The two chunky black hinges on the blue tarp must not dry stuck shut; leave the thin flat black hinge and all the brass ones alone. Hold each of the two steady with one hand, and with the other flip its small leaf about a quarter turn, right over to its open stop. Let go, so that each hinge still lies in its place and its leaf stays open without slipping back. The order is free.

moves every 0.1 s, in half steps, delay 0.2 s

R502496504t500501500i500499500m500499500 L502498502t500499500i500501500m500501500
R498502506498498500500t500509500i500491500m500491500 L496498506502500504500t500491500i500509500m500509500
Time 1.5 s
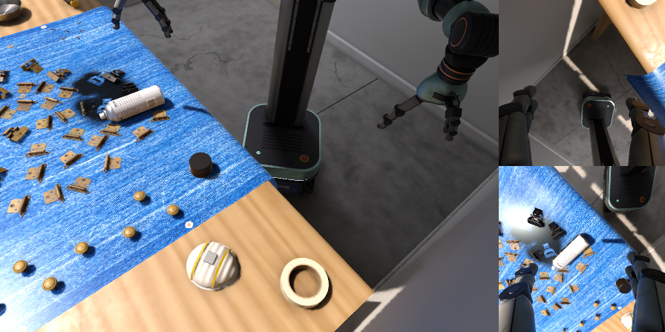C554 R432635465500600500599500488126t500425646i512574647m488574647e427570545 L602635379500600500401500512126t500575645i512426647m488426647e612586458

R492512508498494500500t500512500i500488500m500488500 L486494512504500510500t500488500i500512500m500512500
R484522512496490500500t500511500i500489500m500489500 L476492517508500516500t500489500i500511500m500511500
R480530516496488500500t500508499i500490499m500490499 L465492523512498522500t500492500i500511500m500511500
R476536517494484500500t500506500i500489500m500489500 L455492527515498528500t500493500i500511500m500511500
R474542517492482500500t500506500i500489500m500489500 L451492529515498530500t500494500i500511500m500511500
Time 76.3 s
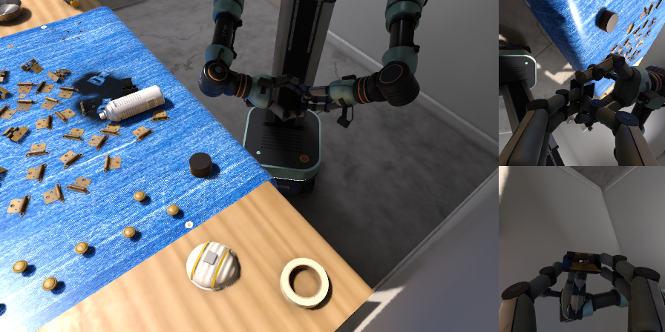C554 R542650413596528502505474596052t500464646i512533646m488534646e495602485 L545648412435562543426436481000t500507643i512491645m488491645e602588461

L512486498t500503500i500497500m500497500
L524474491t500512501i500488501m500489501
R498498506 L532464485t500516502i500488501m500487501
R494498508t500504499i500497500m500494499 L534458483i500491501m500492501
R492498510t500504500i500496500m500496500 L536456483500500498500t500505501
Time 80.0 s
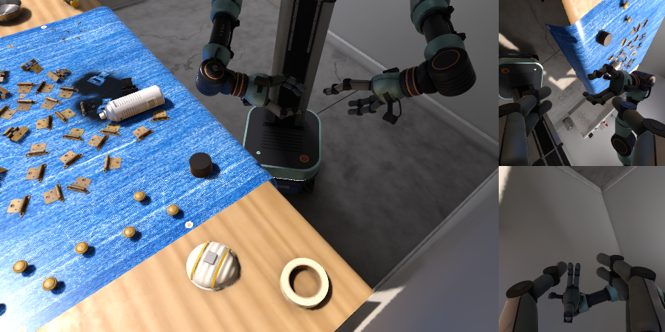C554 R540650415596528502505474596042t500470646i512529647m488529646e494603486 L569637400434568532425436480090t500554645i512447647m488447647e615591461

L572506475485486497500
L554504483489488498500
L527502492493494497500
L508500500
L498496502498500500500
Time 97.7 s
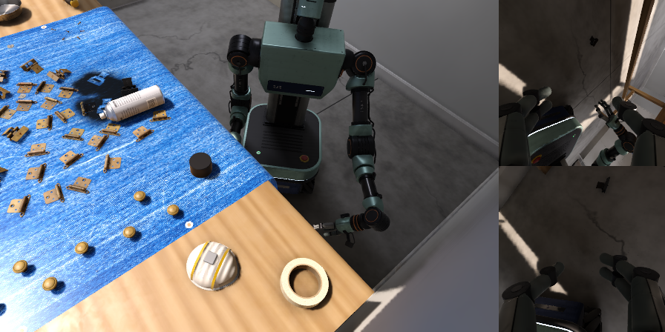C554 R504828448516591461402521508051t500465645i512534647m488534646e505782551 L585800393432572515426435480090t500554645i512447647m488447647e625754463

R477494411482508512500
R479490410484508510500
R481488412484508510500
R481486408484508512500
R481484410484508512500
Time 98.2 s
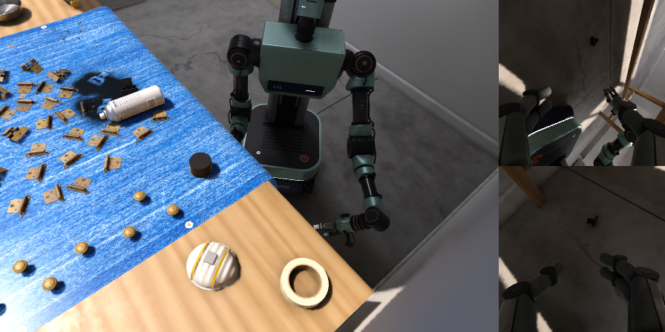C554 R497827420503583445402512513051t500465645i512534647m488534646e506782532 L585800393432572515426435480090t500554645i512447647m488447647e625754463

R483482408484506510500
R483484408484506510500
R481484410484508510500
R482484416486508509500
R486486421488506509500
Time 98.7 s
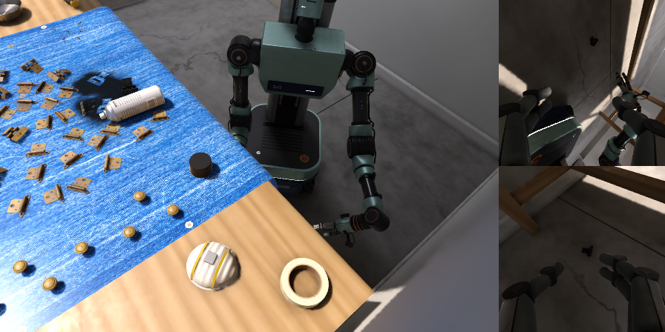C554 R492823396491575434402504518051t500465645i512534647m488534646e505778513 L585800393432572515426435480090t500554645i512447647m488447647e625754463

R489488437489504506500
R491490455491504506500
R492492471493502504500
R495494478495502503500
R498498490
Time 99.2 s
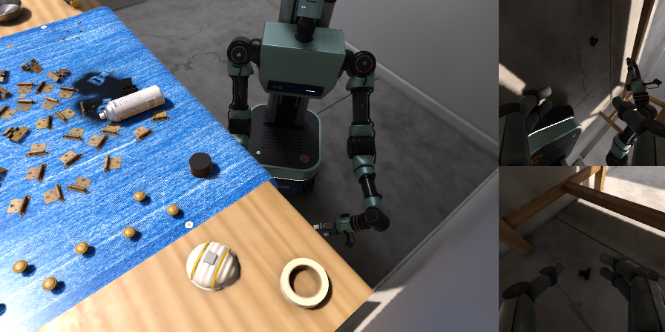C554 R489821380484568428402501522051t500465645i512534647m488534646e504773501 L585800393432572515426435480090t500554645i512447647m488447647e625754463

R500496498500500500500
hold
R500498500
hold
hold
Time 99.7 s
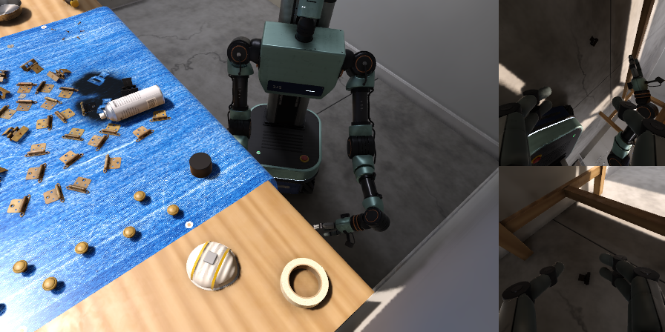C554 R489821379484567428402500522051t500465645i512534647m488534646e504772500 L585800393432572515426435480090t500554645i512447647m488447647e625754463

hold
R500492480
R499488457500498500500
R499484447
R498488453500496502500
R498490470503486514500
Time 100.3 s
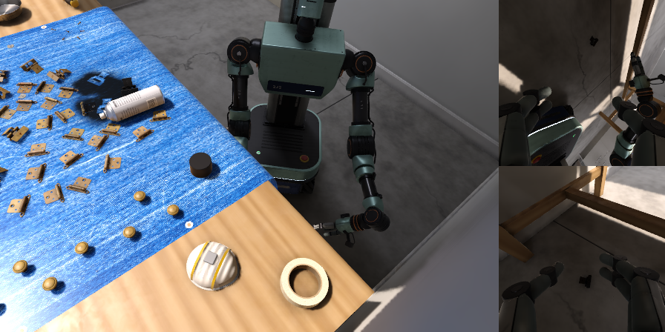C554 R489819373484567428402500521051t500465645i512534647m488534646e503768492 L585800393432572515426435480090t500554645i512447647m488447647e625754463

R498494490506472529500
R500496500510456547500
R500496502511442561500
R500498502512436567500
R498500502514436569500
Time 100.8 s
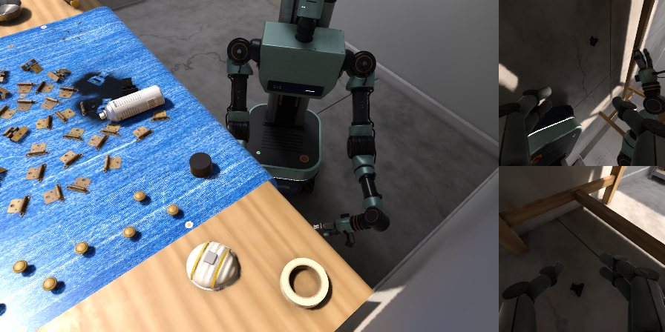C554 R488818367485567428404474496051t500465645i512534647m488534646e502764488 L585800393432572515426435480090t500554645i512447647m488447647e625754463

R500498500515436570500
R500496500515436570500
R500496502515434570500
R500498502515434570500
R500500502515434570500
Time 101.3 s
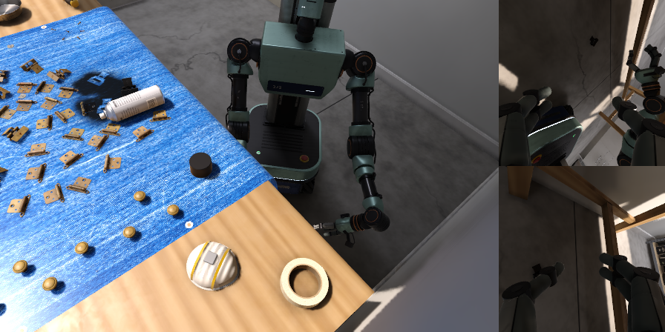C554 R488818367485567428454430445051t500465645i512534647m488534646e502764488 L585800393432572515426435480090t500554645i512447647m488447647e625754463

R500498500512436569500
R500496500512436569500
R498498502515436570500
R498498502514436569500
R500496502515436570500
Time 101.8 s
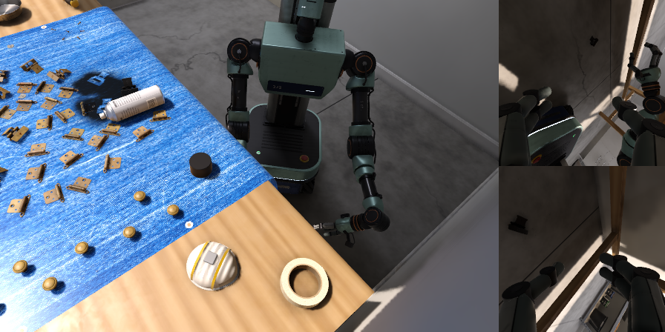C554 R488818367485567427538436433051t500465645i512534647m488534646e502764488 L585800393432572515426435480090t500554645i512447647m488447647e625754463

R500496500515436570500
R500498500514438567500
R500498500512448555500
R500498502508462539500
R500498502505480522500
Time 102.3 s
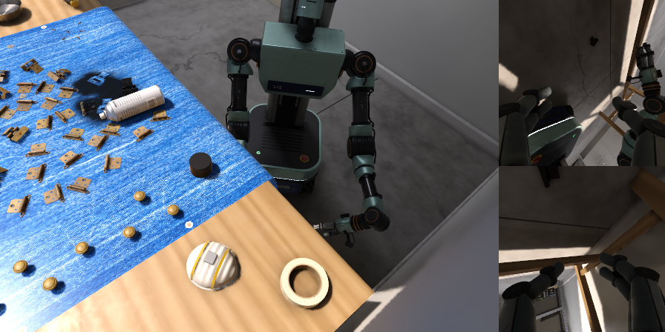C554 R488818367485567427594486468051t500465645i512534647m488534646e502764488 L585800393432572515426435480090t500554645i512447647m488447647e625754463

hold
hold
hold
hold
hold
R500494500
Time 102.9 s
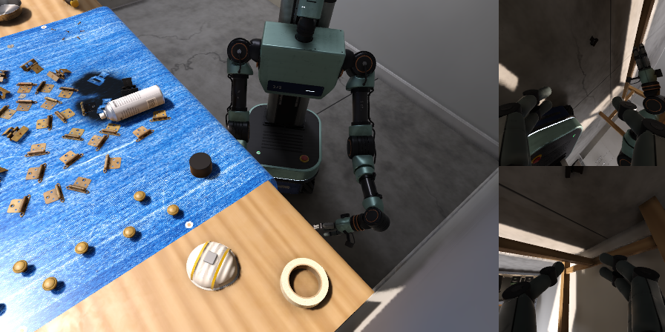C554 R488818367485567428598500480051t500465645i512534647m488534646e502764488 L585800393432572515426435480090t500554645i512447647m488447647e625754463

hold
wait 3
R500504502e500506498 L500502502e500504498
R500512502e500514498 L500512502e500514498
R500524502e500526498 L500524502e500524498
R500532500e500534498 L498532502e500532498
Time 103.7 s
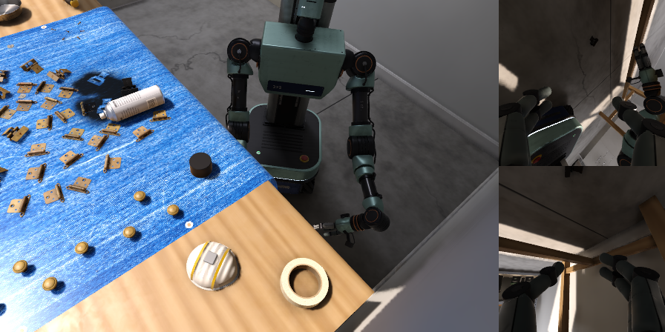C554 R489819367485567428598500480051t500465645i512534647m488534646e502766488 L585801393432572515426435480090t500554645i512447647m488447647e625756463

R500542500e500540498 L498542502e498540498
R500548500e499540496 L500550500e497540496
R498550502e499540496 L500550500e499540496
R498544502e500540498 L500544502e500540498
R498542502e500542498 L500540502e500540498
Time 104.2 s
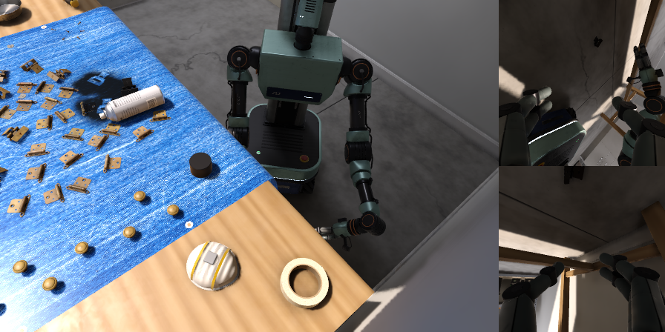C554 R489830367485567428598500480051t500465645i512534647m488534646e502776487 L585812393432572515427435480090t500554645i512447647m488447647e625766463

R500540500e500540498 L500540502e500540498
R500542500e500542498 L500542500e500540498
R500540500e500542498 L500542500e500540498
R500542502e500542498 L498542502e500542498
R500540502e500542500 L498540502e500542498
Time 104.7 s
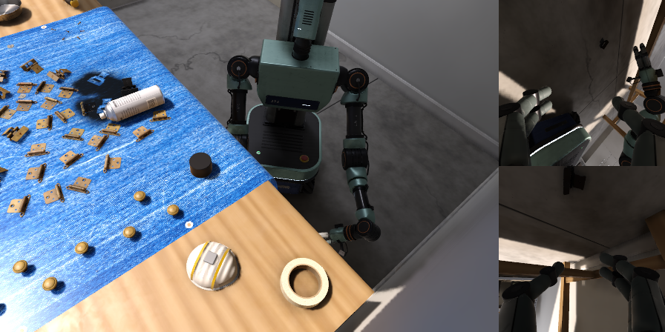C554 R488842367485567428598500480051t500465645i512534647m488534646e502787487 L585824393432572515427435480090t500554645i512447647m488447647e625777463

R500540502e500542498 L500540502e500540498
R500538500e500542498 L500538500e500540498
R500540500e500542498 L500538500e500540498
R500540500e500542498 L500538500e500542498
R500542502e500542500 L500542502e500542498
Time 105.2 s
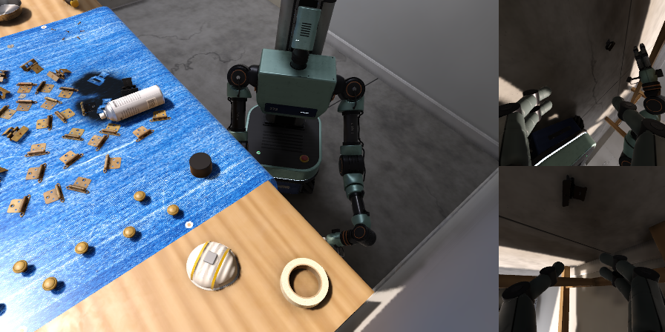C554 R488852367485567428598500480051t500465645i512534647m488534646e502796487 L585834393432572515426435480090t500554645i512447647m488447647e625786463

R500540502e500542500 L500542502e500542498
R500540500e500542500 L500540502e500540498
R500540500e500542498 L500540500e500542498
R500540500e500542498 L500540500e500542498
R500538500e500542500 L500538502e500542498
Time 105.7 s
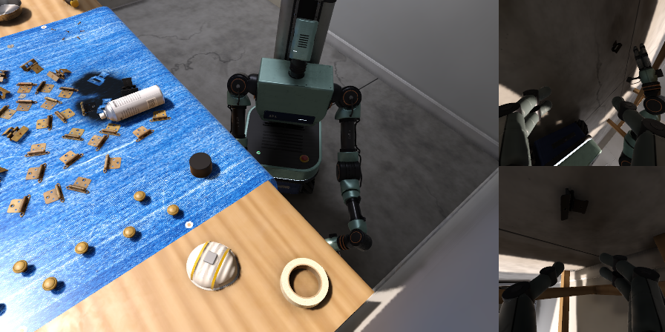C554 R489865367485567428598500480051t500465645i512534647m488534646e502810487 L585847393432572515426435480090t500554645i512447647m488447647e625800463

R500534502e500544502 L500534502e500542500
R500524502e500540502 L500524500e500538500
R500514500e500524500 L498514500e500522498
hold
hold
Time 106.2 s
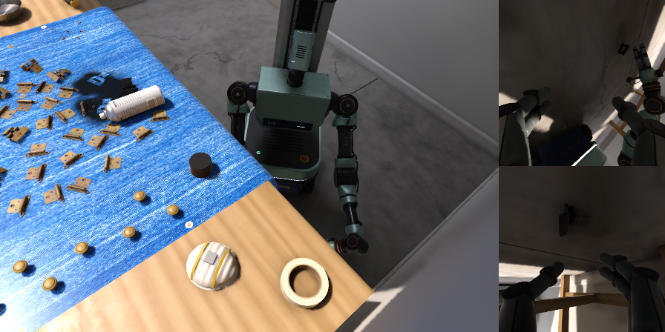C554 R489874367485567428598500480051t500465645i512534647m488534646e502821488 L585856393432572515426435480090t500554645i512447647m488447647e625810463

L500498502
hold
hold
R506508507497504496500
R513516512496508493500
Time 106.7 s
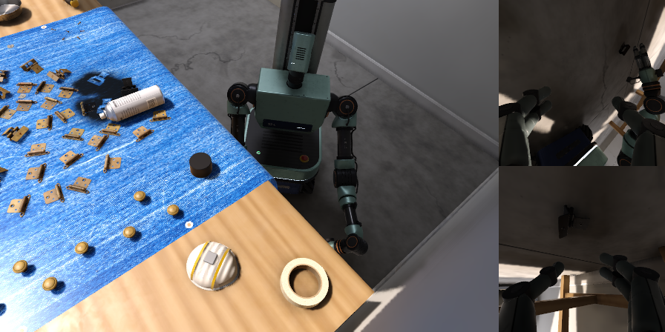C554 R489874367485567428598500480051t500465645i512534647m488534646e502820488 L585856393432572515426435480090t500554645i512447647m488447647e625810463

R522526516498510488500
R524528517498510488500
R522534516498510490500
R517530511498508490500
R510526508499506494500
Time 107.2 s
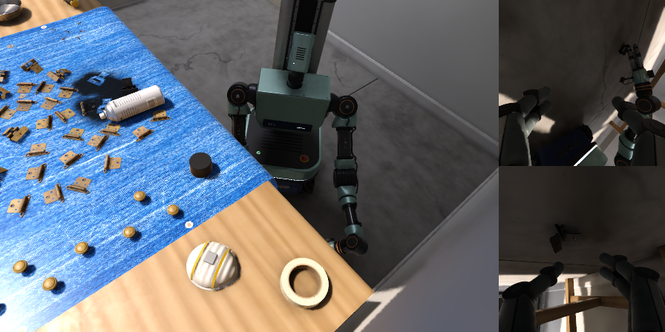C554 R493880370485567427596492473051t500465645i512534647m488534646e505822490 L585856393432572515426435480090t500554645i512447647m488447647e625810463

R505520505
R502510502
hold
hold
hold
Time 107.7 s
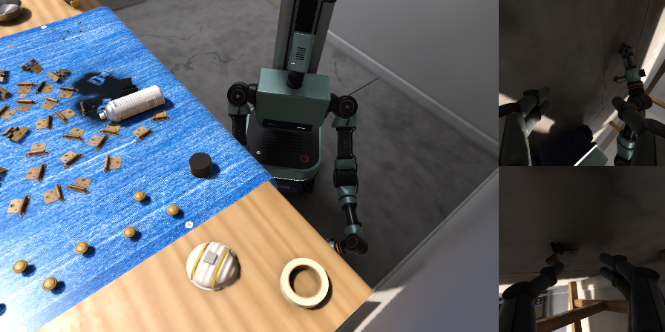C554 R495886372484567427594489469051t500465645i512534647m488534646e506822490 L585856393432572515426435480090t500554645i512447647m488447647e625810463

hold
R496500499
R492504500498500498500
R490508500
R490508502
R488504501
R486504503
R487504507
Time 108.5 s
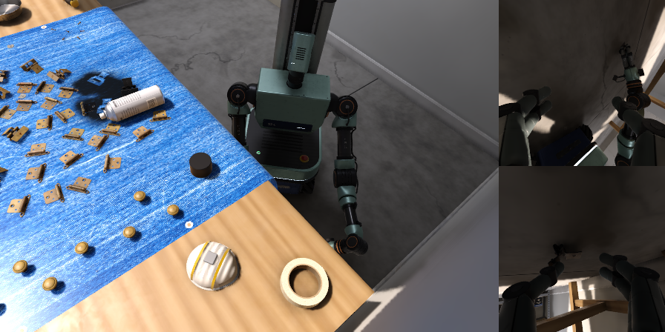C554 R493887372485566427594488469051t500465645i512534647m488534646e504822489 L585856393432572515427435480090t500554645i512447647m488447647e625810463

R488504509
R486506509
R485502505
R485504505
R487506507
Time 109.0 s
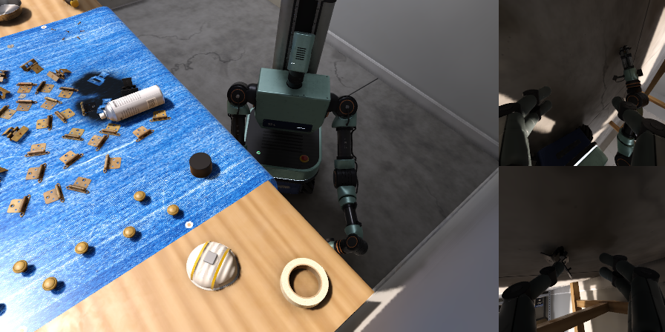C554 R489889373485566427594488469051t500465645i512534647m488534646e502823491 L585856393432572515427435480090t500554645i512447647m488447647e625810463

R487510507
R489510506
R491508504
R493510506
hold
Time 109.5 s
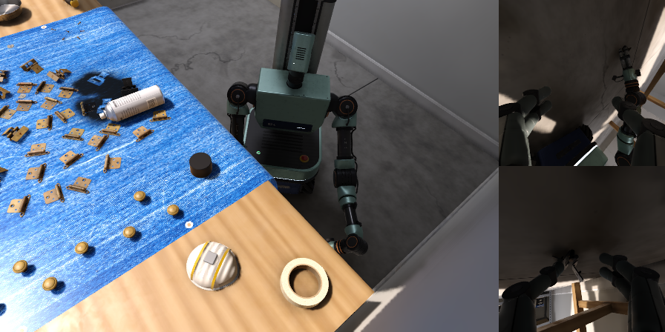C554 R486891374485566427594488469051t500465645i512534647m488534646e500823491 L585856393432572515426435480090t500554645i512447647m488447647e625810463

R498502500
hold
hold
hold
R500488500i500495500m500495500
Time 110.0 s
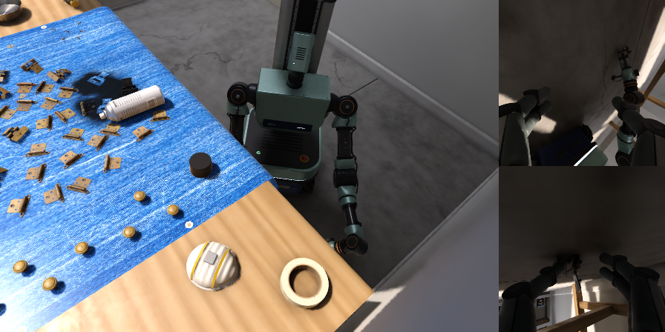C554 R485893375485566427594488469052t500465645i512534647m488534646e500823491 L585856393432572515426435480090t500554645i512447647m488447647e625810463

R500480500502498502500
R498478498503496505500i500495500m500495500
R493482497504494511500t500504500i500499500m500499500
R491486496507492515500t500507499i500497499m500497499
R489486494510490516500t500505500i500499500m500499500
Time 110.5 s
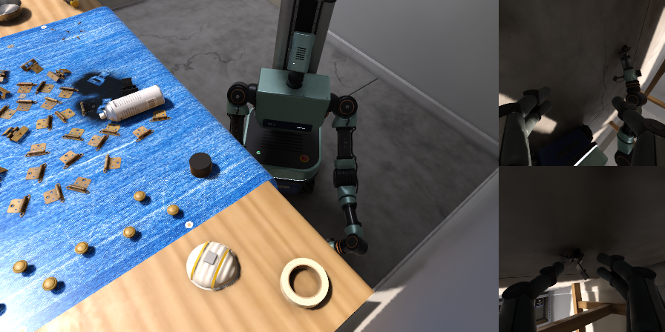C554 R485890375485567427595490470047t500465645i512529647m488530647e500823491 L585856393432572515427435480090t500554645i512447647m488447647e625810463

R489490494510490516500t500502500i500497500m500498500
R489492494508490517500t500504499i500496499m500496499
R491494498507492515500t500501500i500501500m500500501
R493492497506494511500i500502500
R495492497504496507500m500502501
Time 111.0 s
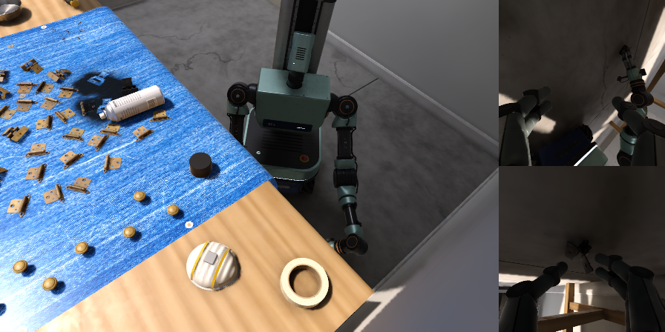C554 R482888373480570432598507479037t500472645i512526646m488526646e499821488 L585856393432572515426435480090t500554645i512447647m488447647e625810463

R496496499503496505500
hold
hold
hold
hold
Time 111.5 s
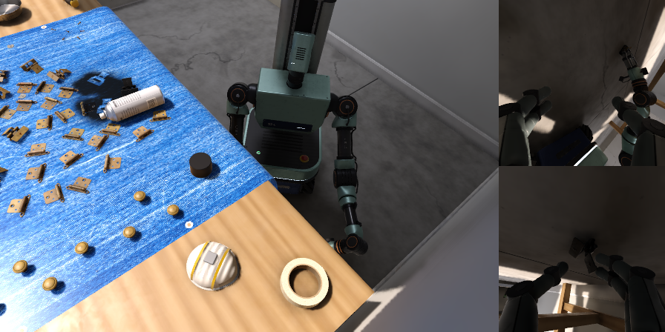C554 R480887373479571433598513483039t500471645i512528646m488528647e499820487 L585856393432572515426435480090t500554645i512447647m488447647e625810463

hold
R503500495t500501500i500499500m500498499
R508502490500502500500t500504499i500497500m500496499
R509502486500502502500t500504501i500496501m500495500
R509502486502502502500t500504500i500496500m500496500
R508502488t500504500i500495500m500496500
R508500490500502500500t500501500i500499500m500499500
Rt500504499i500497499m500497499
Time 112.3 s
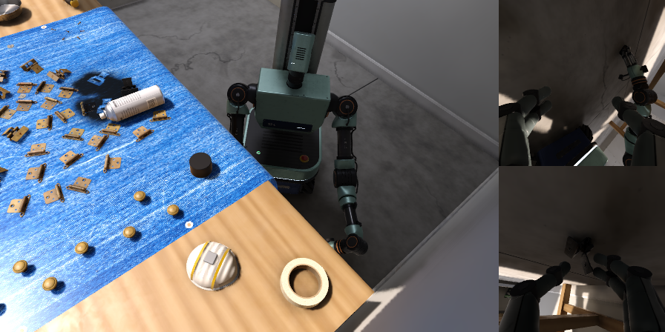C554 R482888370477572434597514482032t500475645i512525647m488523646e500815482 L585856393432572515426435480090t500554645i512447647m488447647e625810463

Rt500501500i500499500m500499500
Rt500504499i500497499m500497499
Rt500500501i500500501m500500501
Rt500503500i500498500m500498500
Rt500500501i500500501m500500501
Ri500499500
Rt500499500
hold
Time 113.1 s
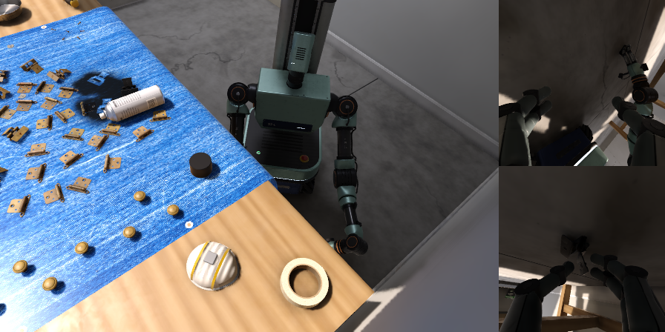C554 R483889369477572434597514481024t500479645i512520647m488520647e500812479 L585856393432572515426435480090t500554645i512447647m488447647e625810463

hold
Rt500505500i500495500m500494500
hold
Ri500495500m500494500
Rt500505500i500495500m500494500
Rt500505500i500495500m500494500
Rt500505500i500495500m500494500
Rt500505500i500495500m500494500
